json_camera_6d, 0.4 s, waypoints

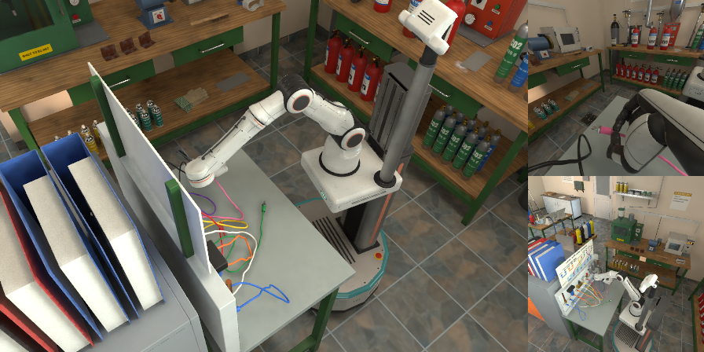R -260 -40 1729, -45 25 86, 65 -57 50, 0, tips 25 55 155, 27 76 157, 9 64 89, -14 61 79, -31 60 72. Base. Camera 1409, 1 -64 -77
{"arm": {"position": [-0.260, -0.040, 1.729], "rotation": [-0.615, -0.783, -0.094, 0.650, -0.571, 0.502], "gripper": 0.000, "thumb": [0.025, 0.055, 0.155], "index": [0.027, 0.076, 0.157], "middle": [0.009, 0.064, 0.089], "ring": [-0.014, 0.061, 0.079], "little": [-0.031, 0.060, 0.072]}, "base": [0.000, 0.000, 0.000]}

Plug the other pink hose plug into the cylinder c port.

{"arm": {"position": [-0.260, -0.068, 1.698], "rotation": [-0.738, -0.635, -0.229, 0.407, -0.689, 0.599], "gripper": 0.000, "thumb": [0.027, 0.071, 0.147], "index": [0.030, 0.062, 0.148], "middle": [0.009, 0.064, 0.089], "ring": [-0.014, 0.062, 0.079], "little": [-0.030, 0.059, 0.072]}, "base": [0.000, 0.000, 0.000]}
